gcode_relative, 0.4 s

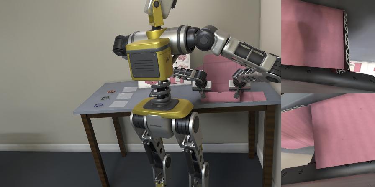R 429 -288 25, 69 13 -71, -18 98 0, 25. L 389 -80 25, 65 17 -74, -17 98 8, 13. Base. Camera -883 -475 571, 77 53 -35, 50 -85 -17

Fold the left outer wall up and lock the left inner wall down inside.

T1 G91 G1 X-19.0 Y-4.0 Z17.7 A0.4 B-0.2 C-0.5 S25.4
T2 G91 G1 X0.2 Y-0.5 Z0.2 A-0.1 B-0.1 C-0.1 S10.0
